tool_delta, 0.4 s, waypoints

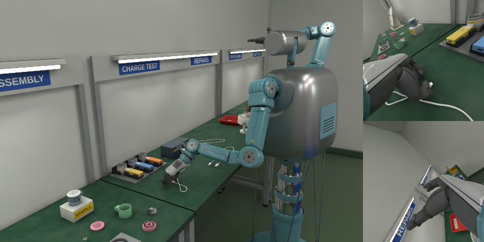R 474 -26 1865, -76 -4 64, 65 0 76, 96, tips 15 -12 123, 21 106 124, 4 106 125. L -76 653 1224, -25 94 23, 69 0 72, 10, tips 18 -29 106, 17 -65 108, 7 -43 74. Base. Camera 656, -1 26 96, 100 2 0

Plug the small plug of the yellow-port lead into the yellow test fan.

R500499501 L499502490500500500501t500500501i500500500m500500500
